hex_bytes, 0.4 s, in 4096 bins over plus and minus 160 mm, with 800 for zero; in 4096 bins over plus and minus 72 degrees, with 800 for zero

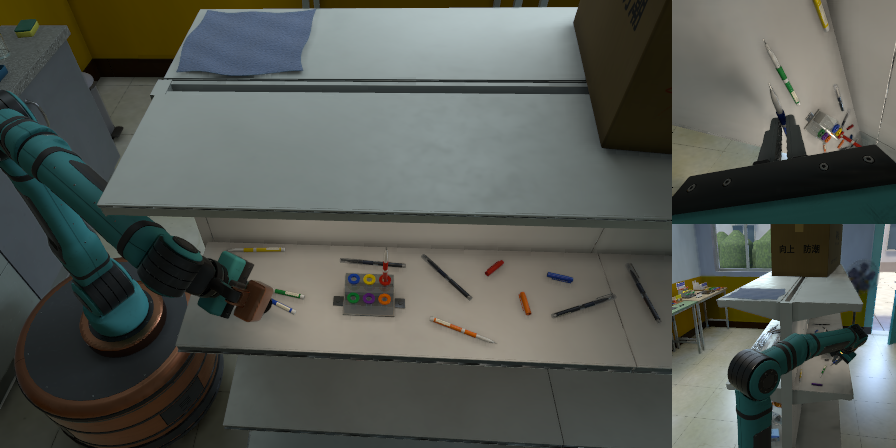R -184 849 575, 52 81 27, 45 -53 72, 8. Base. Camera 923, -3 74 67, 100 4 0

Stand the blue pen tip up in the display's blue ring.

6449EA84B6D5925B03F27800800800
